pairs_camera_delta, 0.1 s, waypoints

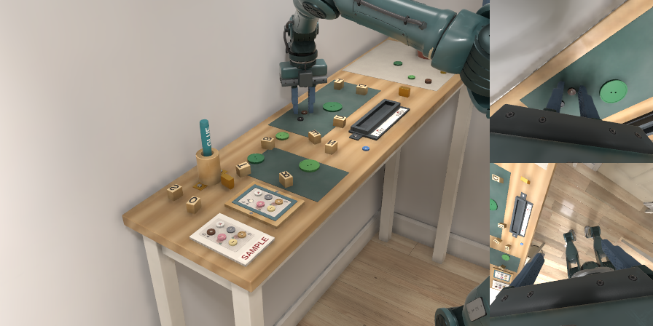R 547 -325 1079, 6 85 53, 100 -6 -1, 110. L 148 -139 1364, 6 85 53, 100 -8 2, 28. Base. Camera 1508, -6 -85 -53

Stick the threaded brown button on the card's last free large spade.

R: position x=+0 y=+0 z=+1 | L: position x=+2 y=-1 z=-2 rotation rx=-0.1 ry=+0.1 rz=-0.3 grip=-1 | base forward=+0 left=+0 turn_left=+0.0
